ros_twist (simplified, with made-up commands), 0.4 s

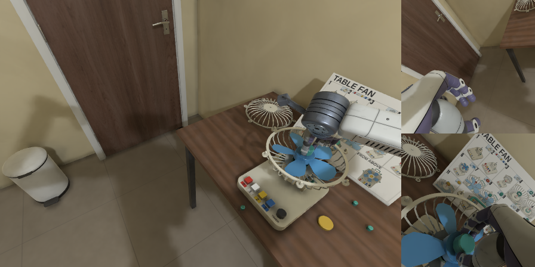R 585 -238 190, 0 0 -100, 77 -64 0, 25, tips 14 25 124, 24 66 125, 7 66 125, -10 43 56, -22 42 51. L 280 450 426, 0 -1 -100, -100 0 0, 26, tips 15 -26 124, 24 -67 126, 6 -67 125, -10 -40 66, -22 -39 59. Base. Head 10 44. Camera 131 14 638, 71 13 -69, 17 -98 0

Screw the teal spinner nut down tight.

right_twist: {linear: {x: 0.001, y: 0.000, z: -0.001}, angular: {x: 0.00, y: -0.01, z: 0.00}}
right_gripper: {position: 0.041}
right_thumb: {thumb_x: -0.005, thumb_y: -0.048, thumb_z: 0.006}
right_index: {index_x: 0.002, index_y: 0.030, index_z: 0.003}
right_middle: {middle_x: 0.002, middle_y: 0.039, middle_z: 0.006}
right_ring: {ring_x: 0.000, ring_y: -0.001, ring_z: 0.005}
right_little: {little_x: -0.001, little_y: -0.002, little_z: 0.005}
left_twist: {linear: {x: 0.000, y: 0.000, z: 0.000}, angular: {x: 0.00, y: 0.00, z: 0.00}}
left_gripper: {position: 0.027}
left_thumb: {thumb_x: 0.000, thumb_y: 0.000, thumb_z: 0.000}
left_index: {index_x: 0.000, index_y: 0.000, index_z: 0.000}
left_middle: {middle_x: 0.000, middle_y: 0.000, middle_z: 0.000}
left_ring: {ring_x: 0.000, ring_y: 0.000, ring_z: 0.000}
left_little: {little_x: 0.000, little_y: 0.000, little_z: 0.000}
cmd_vel: {linear: {x: 0.000, y: 0.000}, angular: {z: 0.000}}
head: {pan: 0.00, tilt: 0.00}
